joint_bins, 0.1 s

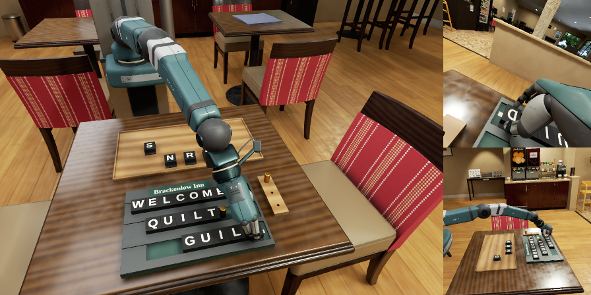R joints -12 76 35 27 28, 855 194 794, 6 30 -95, 98 -18 1, 20, tips 15 22 125, 16 70 126, 6 44 65. Torso joints 556. Camera 1182 -1 1328, -74 25 -62, 32 95 1

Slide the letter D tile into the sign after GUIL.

131 124 135 125 124 14 128 128 128 128 128 128 128 128 128 128
